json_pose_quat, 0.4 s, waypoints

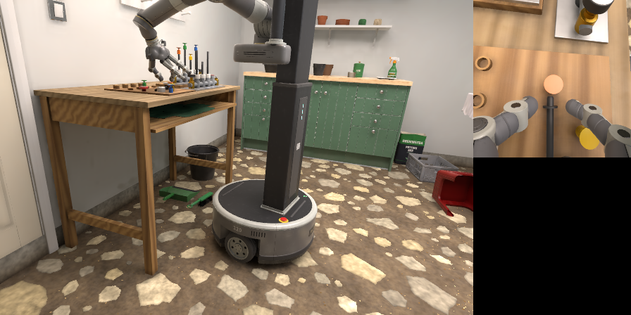R 493 265 912, 6 -48 -88, -97 -23 5, 36, tips 0 -31 176, 30 124 157, 0 28 178, -30 124 157. Base. Camera -606 1357 999, 49 -81 -32, -85 -52 5
{"arm": {"position": [0.493, 0.265, 0.912], "rotation": [0.174, 0.764, -0.596, 0.178], "gripper": 0.036, "thumb": [0.000, -0.031, 0.176], "index": [0.030, 0.124, 0.157], "middle": [0.000, 0.028, 0.178], "ring": [-0.030, 0.124, 0.157]}, "base": [0.000, 0.000, 0.000]}

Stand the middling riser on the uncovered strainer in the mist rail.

{"arm": {"position": [0.492, 0.269, 0.906], "rotation": [0.170, 0.766, -0.596, 0.173], "index": [0.030, 0.125, 0.157], "middle": [0.000, 0.029, 0.178], "ring": [-0.030, 0.125, 0.157]}}
